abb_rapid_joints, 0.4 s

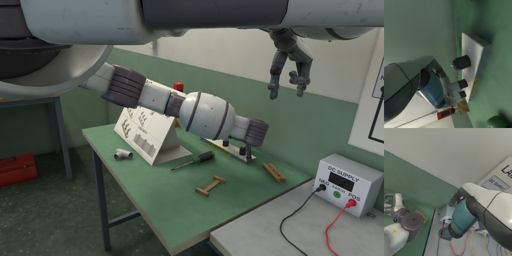R joints 112 69 -94 121 56 -88 87, 649 -372 334, 0 0 -100, 82 -58 0, 52, tips 21 9 153, 22 107 155, 9 54 93. L joints 79 -13 -94 46 -5 -91 29, 836 -131 83, 30 89 -34, -95 32 2, 32, tips 16 -23 153, 21 -94 154, 9 -56 79. Torso joints 524. Base. Camera -121 -499 496, 81 46 -37, 51 -86 4
T_ROB_R: MoveAbsJ [111.9,69.1,-93.7,120.7,55.6,-88.5,87.3], vmax, fine, tool0;
T_ROB_R: g_MoveTo 51.8;
T_ROB_R: Set_thumb [21.1,8.6,153.4];
T_ROB_R: Set_index [21.7,107.3,154.9];
T_ROB_R: Set_middle [8.7,54.2,92.6];
T_ROB_L: MoveAbsJ [78.6,-12.5,-93.6,46.2,-4.7,-90.6,28.7], vmax, fine, tool0;
T_ROB_L: g_MoveTo 31.5;
T_ROB_L: Set_thumb [15.7,-22.9,152.6];
T_ROB_L: Set_index [21.4,-93.9,154.3];
T_ROB_L: Set_middle [8.9,-55.8,78.9];
Set_torso [523.5];
Set_base [0.0,0.0,0.0];

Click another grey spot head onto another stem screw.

T_ROB_R: MoveAbsJ [112.2,69.3,-93.5,121.1,55.7,-88.7,87.3], vmax, fine, tool0;
T_ROB_R: g_MoveTo 52.2;
T_ROB_R: Set_thumb [21.0,8.6,153.4];
T_ROB_R: Set_index [21.2,107.8,155.0];
T_ROB_R: Set_middle [8.7,54.2,92.7];
T_ROB_L: MoveAbsJ [79.5,-11.0,-92.7,50.0,-4.1,-92.6,27.3], vmax, fine, tool0;
T_ROB_L: g_MoveTo 16.5;
T_ROB_L: Set_thumb [22.7,-44.9,148.6];
T_ROB_L: Set_index [24.6,-71.6,150.4];
T_ROB_L: Set_middle [8.9,-55.9,78.9];
